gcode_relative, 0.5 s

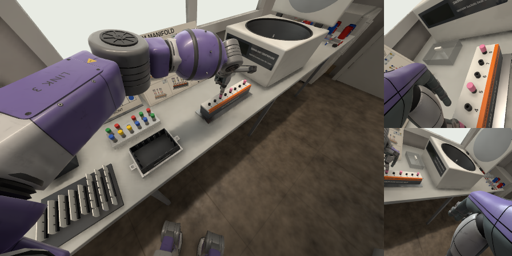R 357 -352 1115, 0 0 -100, 100 0 0, 96, tips 15 -12 123, 21 106 124, 4 106 125, -13 107 122. L 689 -18 863, 0 -1 -100, -100 -10 0, 13, tips 15 -27 124, 15 -67 125, 6 -43 74, -10 -40 66. Base. Head 12 54. Camera 173 15 1244, 57 12 -81, 21 -98 0

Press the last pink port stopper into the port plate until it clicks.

T2 G91 G1 X-0.4 Y-0.2 Z-4.4 A0.2 B0.1 C-0.1 S12.3
T2 M100 (thumb) 0.2 -1.0 0.8
